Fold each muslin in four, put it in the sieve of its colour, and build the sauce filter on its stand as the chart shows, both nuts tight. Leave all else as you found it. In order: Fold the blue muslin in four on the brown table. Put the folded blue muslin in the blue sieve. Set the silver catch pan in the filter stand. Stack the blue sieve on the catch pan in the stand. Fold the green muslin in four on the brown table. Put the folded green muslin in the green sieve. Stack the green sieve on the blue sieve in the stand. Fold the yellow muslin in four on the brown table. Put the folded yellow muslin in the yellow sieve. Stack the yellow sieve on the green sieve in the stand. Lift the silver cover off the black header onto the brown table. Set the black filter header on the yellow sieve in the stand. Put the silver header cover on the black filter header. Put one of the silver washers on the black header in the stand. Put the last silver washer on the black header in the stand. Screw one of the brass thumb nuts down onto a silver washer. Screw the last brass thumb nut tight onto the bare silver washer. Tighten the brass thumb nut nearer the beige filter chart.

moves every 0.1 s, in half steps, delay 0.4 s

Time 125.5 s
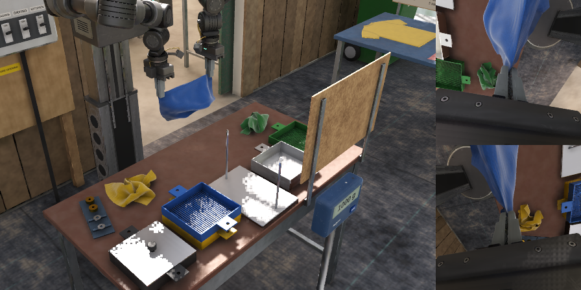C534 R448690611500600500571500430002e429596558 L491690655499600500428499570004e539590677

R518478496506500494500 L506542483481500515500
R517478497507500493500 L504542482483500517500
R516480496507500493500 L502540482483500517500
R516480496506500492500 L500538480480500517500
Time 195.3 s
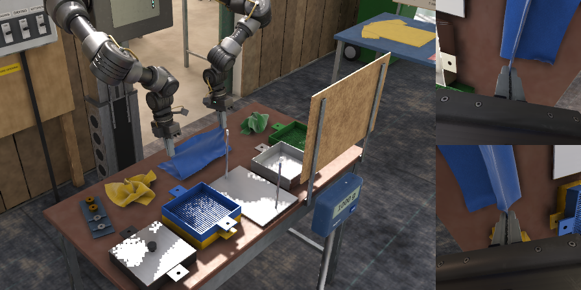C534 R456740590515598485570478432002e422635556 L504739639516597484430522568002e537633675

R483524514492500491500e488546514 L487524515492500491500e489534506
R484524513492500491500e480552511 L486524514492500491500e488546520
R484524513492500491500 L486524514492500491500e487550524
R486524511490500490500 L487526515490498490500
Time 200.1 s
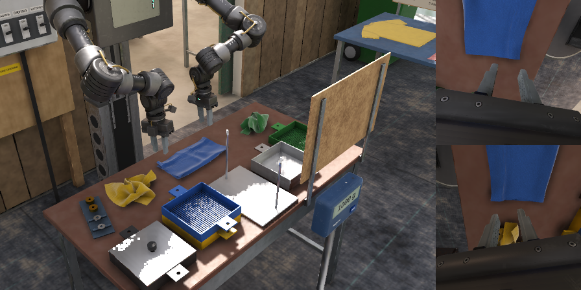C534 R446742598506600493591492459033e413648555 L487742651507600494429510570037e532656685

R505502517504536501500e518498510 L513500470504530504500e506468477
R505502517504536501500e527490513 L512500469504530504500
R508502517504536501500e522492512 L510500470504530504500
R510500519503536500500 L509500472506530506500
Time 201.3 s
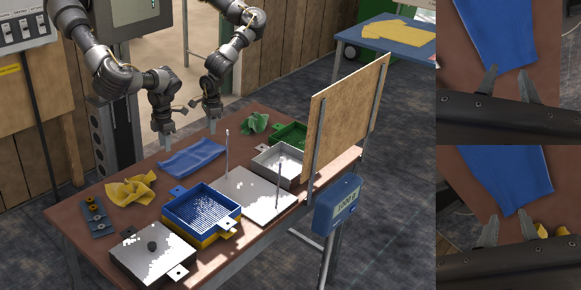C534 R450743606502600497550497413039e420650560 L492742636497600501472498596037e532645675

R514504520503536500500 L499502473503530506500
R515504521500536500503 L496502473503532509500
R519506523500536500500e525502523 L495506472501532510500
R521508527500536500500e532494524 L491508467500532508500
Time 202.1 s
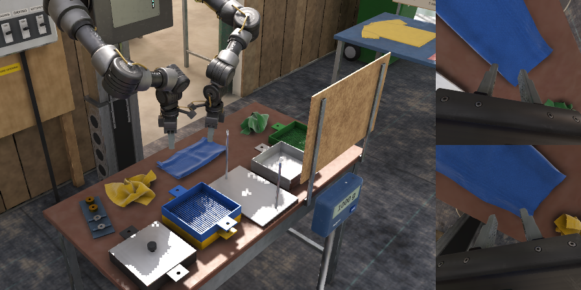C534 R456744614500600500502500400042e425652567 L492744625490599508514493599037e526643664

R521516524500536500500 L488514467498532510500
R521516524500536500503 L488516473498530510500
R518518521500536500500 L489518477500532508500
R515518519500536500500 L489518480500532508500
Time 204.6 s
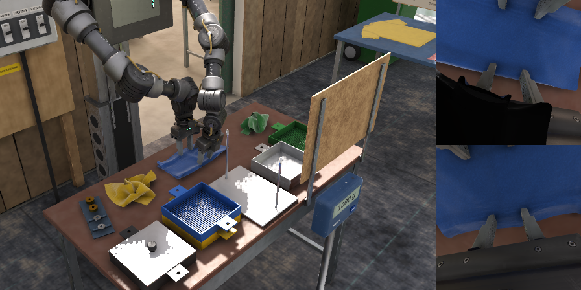C534 R467761627500600500434500425045e431665585 L486760610481597517566500575044e496652646

R500500500500500500503
hold
hold
hold
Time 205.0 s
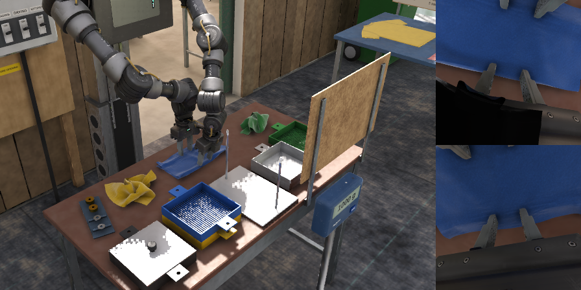C534 R467762627501600500434500425041e430666585 L486761610481597517566500575044e494653646

hold
R499504501 L499504501
R500506500 L499506501
R500508500 L497508503
R500506500 L499508501
R499508501 L499510501
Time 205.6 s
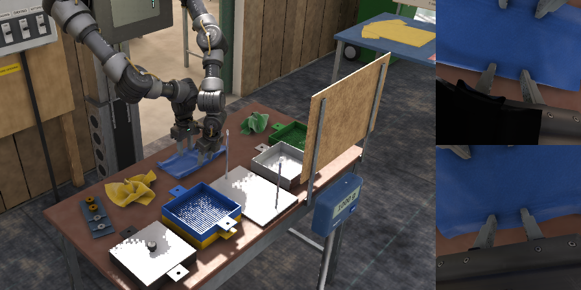C534 R467762627500600500434500425044e430666585 L486761610481597517566500575044e494653646

L499510501
L499510501501500501500
hold
hold
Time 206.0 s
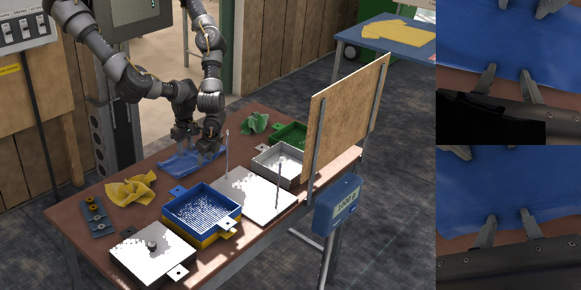C534 R467762627500600500434500425044e430666586 L486762610481597517566500575044e493654646

hold
hold
R500506500 L499508501
R500506500500500500497 L499506501500500500496
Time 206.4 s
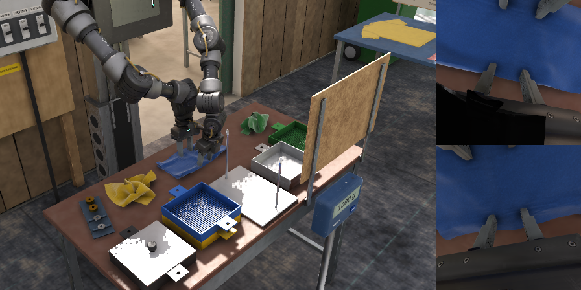C534 R467762627501600500434500425044e430666586 L486762610480597517566500575044e492654646

R500506500500502500497
R500506500500500500497
R499506499501500501497
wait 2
R499506499500500500497 L500506503500500500496
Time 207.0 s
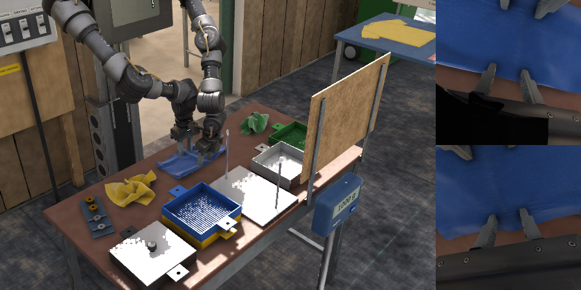C534 R467762627501600499434500425041e430666586 L486762610481597517566500575040e493654646

hold
hold
hold
R499508499500500500497 L500508503501500501496
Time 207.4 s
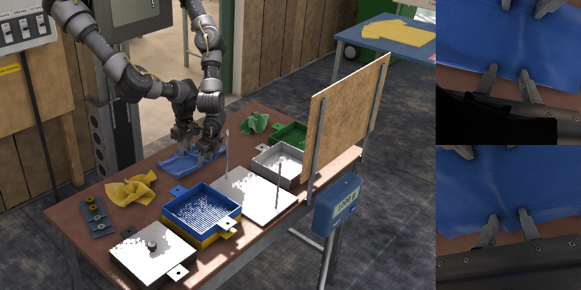C534 R467762627500600500434500425035e430666586 L486762610481597517566500575036e493654646

hold
L499508501501500501497
R500506500
R500506500500500500496 L499506501500500500497
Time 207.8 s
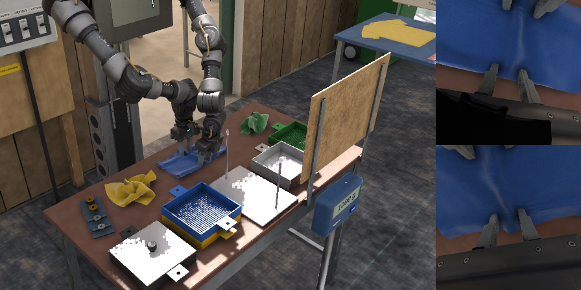C534 R467762627500600500434500425032e430666586 L486762610481597517566500575033e493654646

hold
R499508499500500500497
L500508503
R499506499500500500497 L500508503500500500496
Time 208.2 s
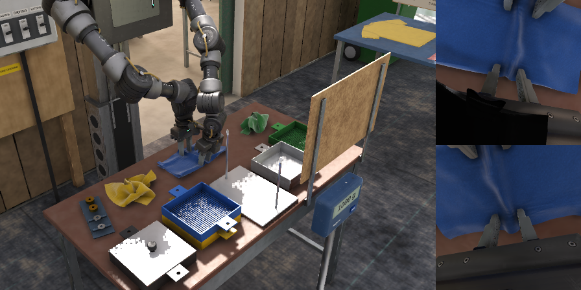C534 R467762627500600500434500425029e430666586 L486762610480596517566500575028e492654646

hold
L500506503
hold
R499508499501500501497 L500506503501500501496
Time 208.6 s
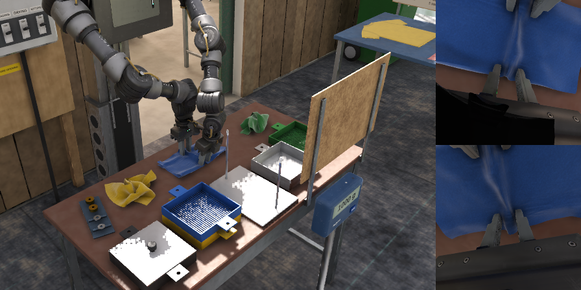C534 R467762627501600500434500425023e430666586 L486762610481597517566500575024e492654646

hold
L499508501
R499506499
hold
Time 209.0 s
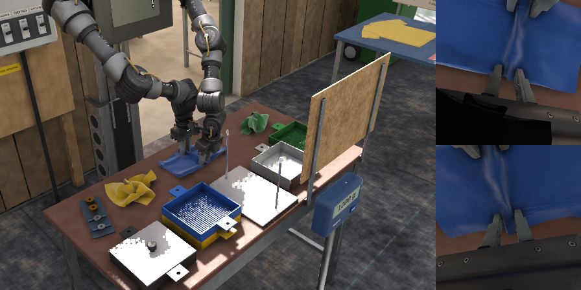C534 R467762627501600500434500425021e430666586 L486762610481597517566500575021e493654646

hold
hold
R500508500 L500506503
hold
hold
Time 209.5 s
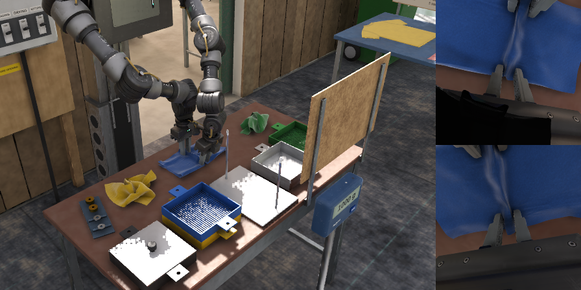C534 R467762627500600500434500425020e430666586 L486762610480596517566500575021e492654646

R497506500500500500495 L499508501500500500496
hold
hold
R500508500 L501506501500500500497
R500508500500500500496 L500506503500500500495
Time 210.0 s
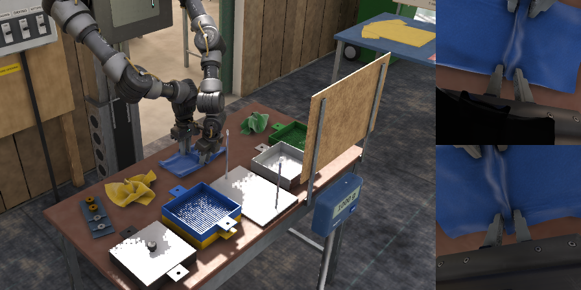C534 R467762627500600500434500425021e430666586 L486762610480597517566500575021e492654646

L500508503
R499506499
hold
R500506500500500500496 L500508503501500501497
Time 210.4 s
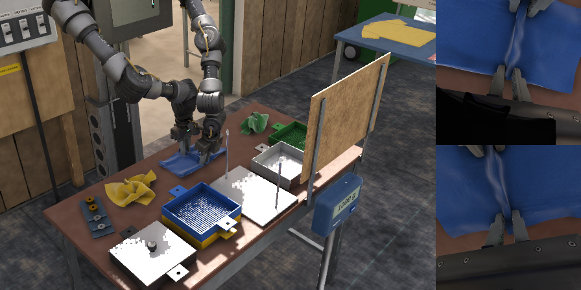C534 R467762627500600500434500425013e430667586 L486762610481597517566500575013e492654646

L501506501501500501505
R500508500
L500508503500500500490
R500506500501500501494
R500506500501500501494
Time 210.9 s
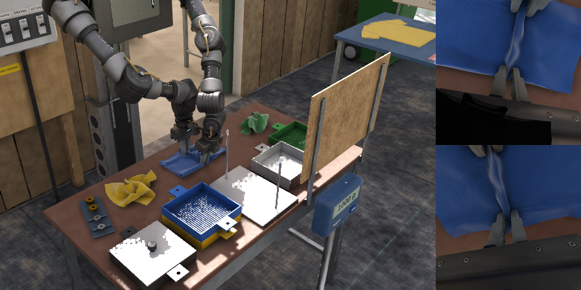C534 R467762627501600500434500425012e430667586 L486762610481597517566500575010e493654646

R500506500500500500495
R500508500500500500495
R499508501500500500495
hold
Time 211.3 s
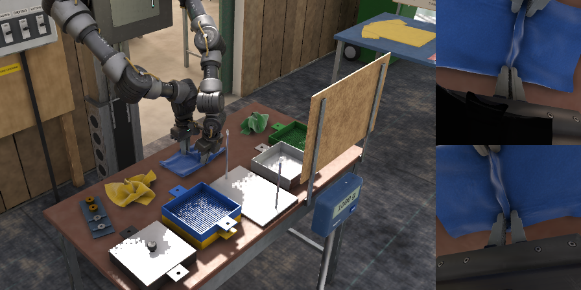C534 R467762627500600500434500425010e430667586 L486762610480597517566500575003e492654646

hold
hold
hold
hold
hold
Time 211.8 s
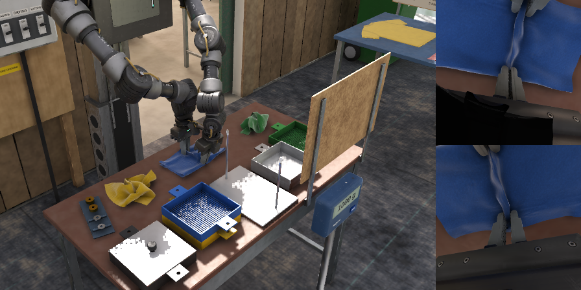C534 R467762627500600500434500425010e430667586 L486762610480597517566500575003e492654646

hold
R500504500500498500500 L501504504500498500500
R499500499500496500500 L501500504500496500500
R499492499500494497500 L503494503500492500500
R499484499499492496500 L503484503500490497500
R497476497497490497500 L503478503499490499500
R497474494497490497500 L504474504499488499500
R497472494497488497500 L504474504500488500500
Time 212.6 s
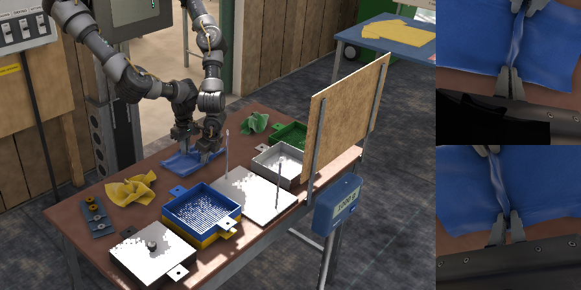C534 R467762627501600500436500424010e430667586 L486762611480597517565500576003e494654646

R497472494497488497500 L506472503500488500500
R499470493497484497500 L506470503499484499500
R499468490499480496500 L506468503499478499500
R499466487499476496500 L508464503499476499500
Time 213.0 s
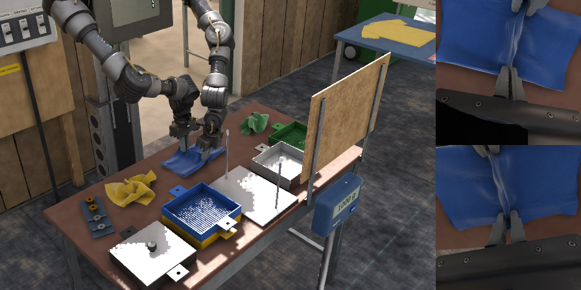C534 R466757626503600498441500420010e430665583 L486757611480597515559500581003e501651649

R497464486499476496500 L510462504500476500500
R499462484497476494500e503468472 L510462504500476500500
R499462482497476494500 L510462504500476500500
R500462483497474497500 L510464504499476499500
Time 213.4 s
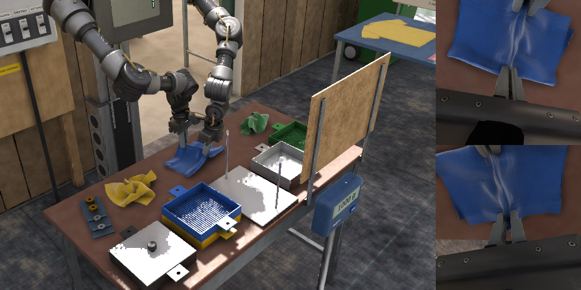C534 R466751624506600497451501413010e430661579 L488751612479597512549500587003e509647652

R500464483497474497500 L506464506499474499500
R500466483497472497500 L506466506499472499500
R502470482496472496500 L506468506497472500500
R502470482497472497500 L507470507497472500500
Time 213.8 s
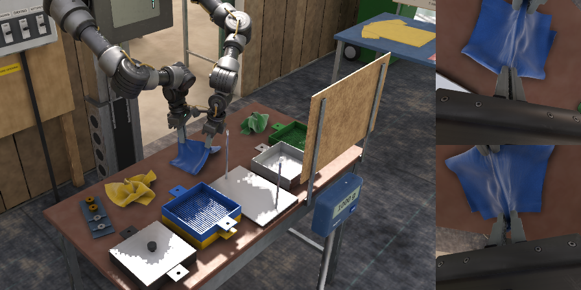C534 R466744621510599497466501406010e430655574 L490744612478597508534500594003e517644656

R503470480496472499500 L504470507497470500500
R503470480496470499500 L506470509496470499500
R503472480494470497500 L504472507496470499500
R503472480496470496500 L504472507494470500500
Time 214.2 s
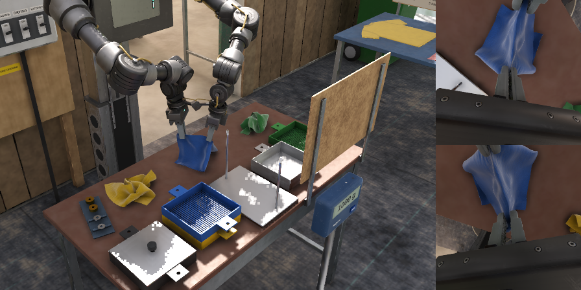C534 R466737617513599497484499401010e430650569 L491737614478598502516502599003e524642662

R505472479497472497500 L501472507496470501500
R504472482497472497500 L501474507497472500500
R507474482494470497500e497468483 L501474504496472499500
R506476483494470497500e496468482 L500476503494472497500
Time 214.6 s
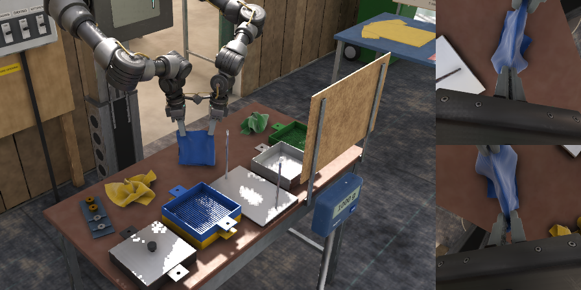C534 R467731613516599497505496400010e429644565 L492731615479598495495504600003e530640668

R507476482494472497500 L500476503494470497500
R507476485496472496500 L499476504496470496500
R509474483494472494500 L497476503496470496500
R507476482493470496500 L497476503493472496500
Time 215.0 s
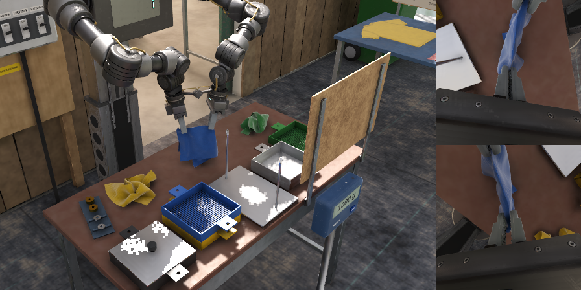C534 R468726610518598497524493403010e427639562 L492726616482598488476507597003e534640674

R509476480493472496500 L496476504493472496500
R510478485493472496500 L497478506493472496500
R510478485496472496500 L497478506496472496500
R510478485496470496500 L497480506496472496500e500484492
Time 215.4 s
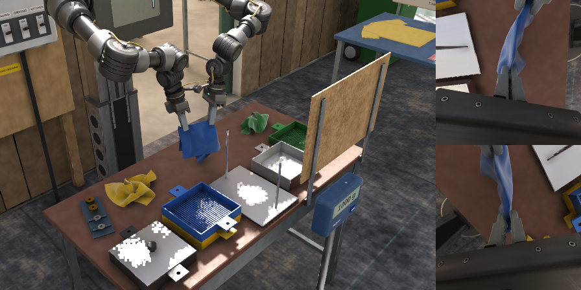C534 R469721606522598498542489410010e426634558 L492721617487597481457512589003e536639677

R510480482496472496500 L494480506496472496500e500476486
R509486486496478496500 L494484506496476496500e503472486
R507490490496484496500 L496488504497482497500e500478486
R504492496497490497500 Le500486492
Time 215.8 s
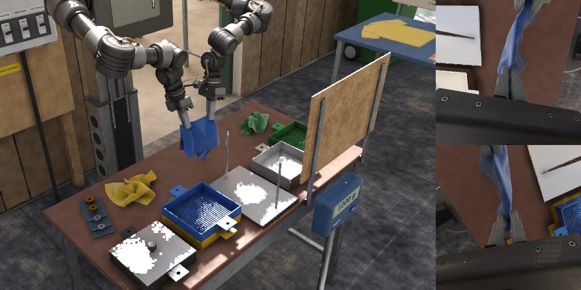C534 R472717603525597498559484421010e424630556 L492717618494597475441517579003e537639678

hold
L501500501
hold
hold
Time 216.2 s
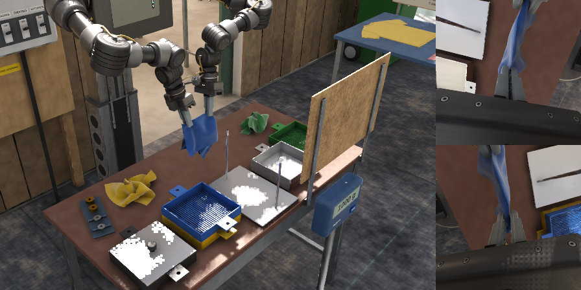C534 R473714600528596499569480431010e422627553 L491714618501596472430520569003e537634675

hold
hold
hold
hold
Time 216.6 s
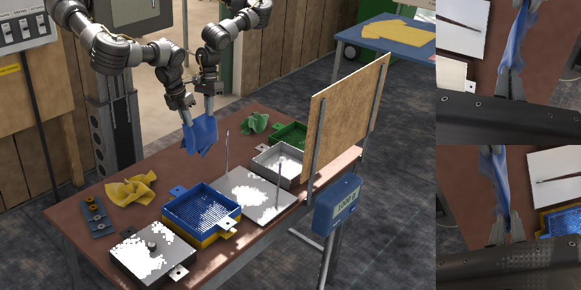C534 R473714600528596500570479431010e422627553 L491714619501596473430520569003e537633674

L500500500497498500500
hold
L499500501500500500500
hold
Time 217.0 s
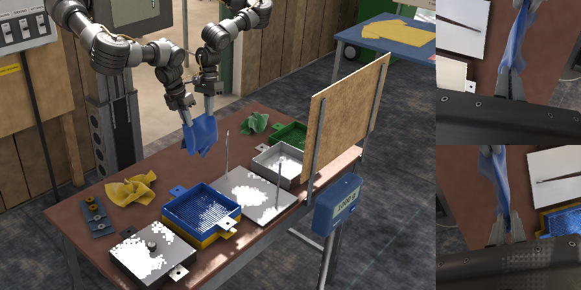C534 R473714600528596500570479431010e422627553 L491714619501596473430520569003e537633674

hold
hold
hold
hold
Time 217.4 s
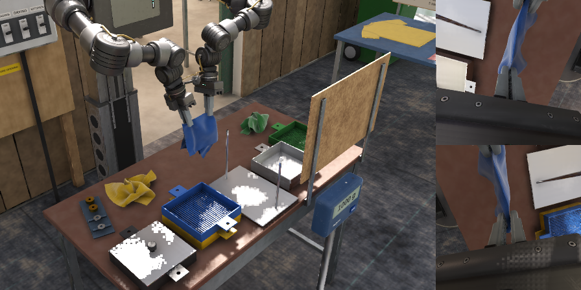C534 R473714600528596500570479431010e422627553 L491714619501596472430520568003e537633675

R499500501503498497500 L500492500501498499500e499484490
R500500503509498492500 L500484500503498497500e497466480
R500500500514496486500 L497474497504498496500e492450469
R500498500519494482500 L496468496506498494500e488436462
R501498501522494479500 L496464496507498493500e485428459
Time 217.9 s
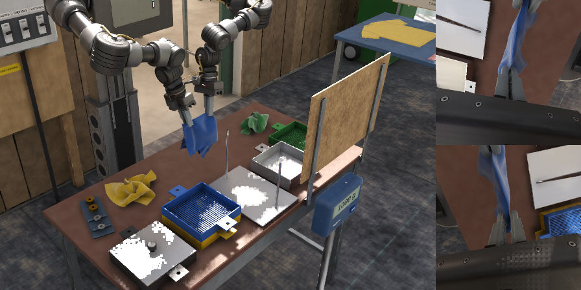C534 R473714600528596500570479431010e422627553 L491714619501596472430520568003e537633675

R501498504522494479500 L497466497506498492500e481434460
R503498506522494479500 L497468500506498492500e478440463
R506500506521492479500 L497472500507498493500e475446466
R507500507523494478500 L499472499507498493500e476450467
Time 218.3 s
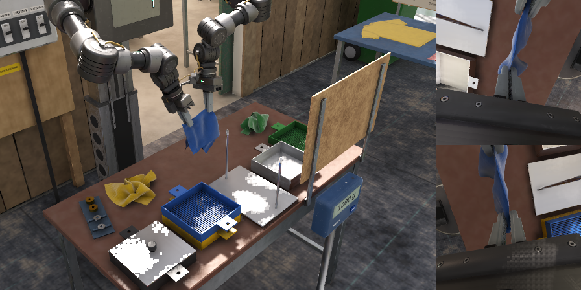C534 R474714601536593510570480432010e413630548 L491709618504597475429521568003e535625669

R507502507523494478500 L497474497507498493500e476458473
R508502509522494479500 L497476497507498493500e475454474
R510506510522494479500 L499478499507498493500e472456474
R513506513522494479500 L499478499506498494500e476460478
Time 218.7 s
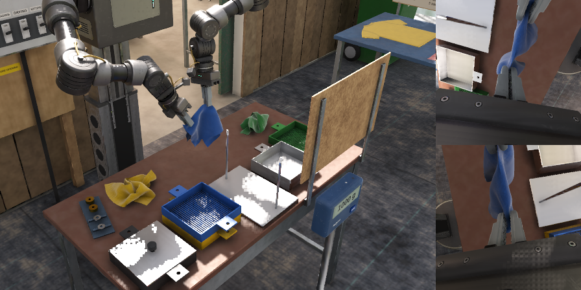C534 R474714602548584525570480432010e399637544 L490703618510597479430521568003e531612662

R513508516522494479500 L499480499506498494500e473462478
R511508514516494482500 L499484499506498494500e476466481
R507508510513496487500 L499488499504498496500e482474487
R504502504507498493500 Le492484494
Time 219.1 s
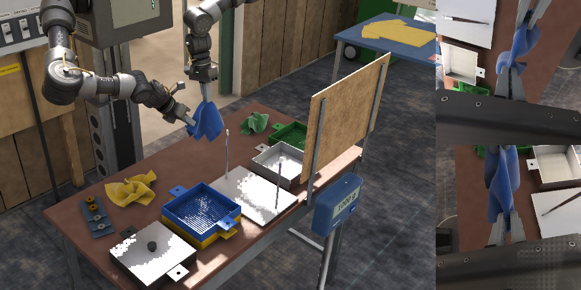C534 R476714604558572539570480432010e388644543 L490698617514598484430522568003e526604656

R501504501
hold
hold
hold
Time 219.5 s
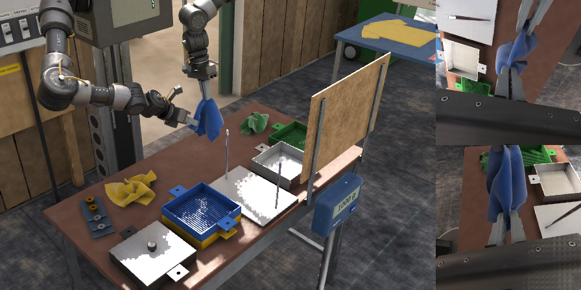C534 R478715606564560548570479432010e382651545 L489696617518598488430521568002e522598653

hold
hold
hold
R500500500
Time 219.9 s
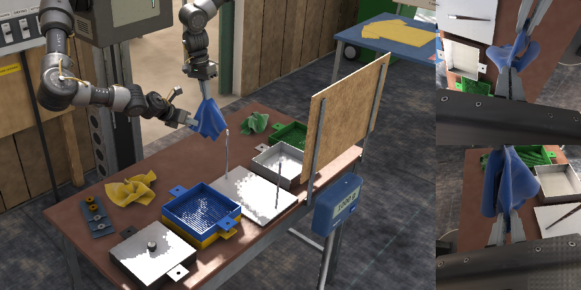C534 R479715606564560548570479432010e382651545 L489696617518598488430521568002e521597652

hold
hold
hold
hold
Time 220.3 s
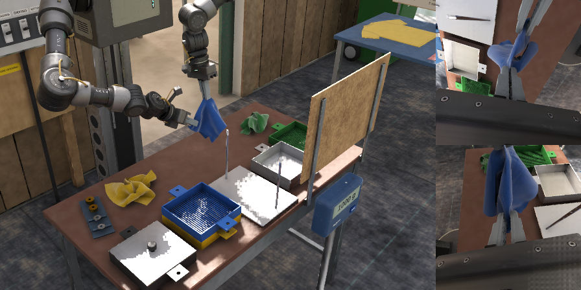C534 R479715606564560548570479432010e382651545 L489696617518598488430521568002e521597652

hold
hold
hold
hold
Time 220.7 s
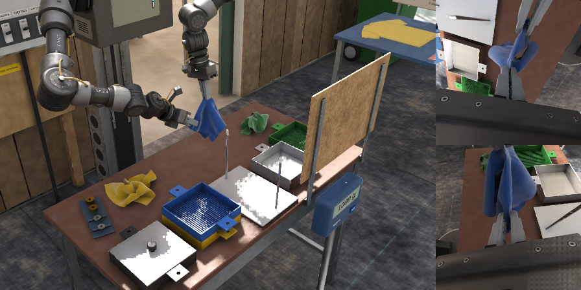C534 R479715606564560548570479432010e382651545 L489695617518598488430521568002e521597652

hold
hold
hold
R496492499497502506500 L501502504499500504500
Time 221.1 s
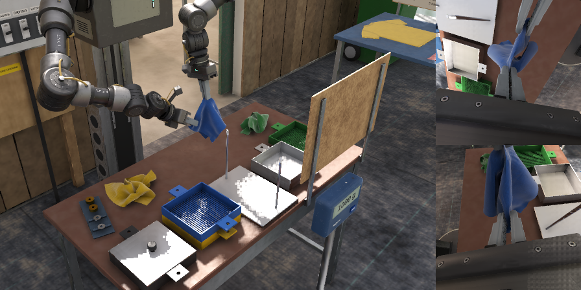C534 R479715606564560548570479432010e382651545 L489696617518598488430521568002e521597652

R493482498494502511500 L503506506497502508500
R489470497488504517500 L504512510493502513500
R489462500486504522500 L504516513491504517500
R487458498483504525500 L505516517490504518500
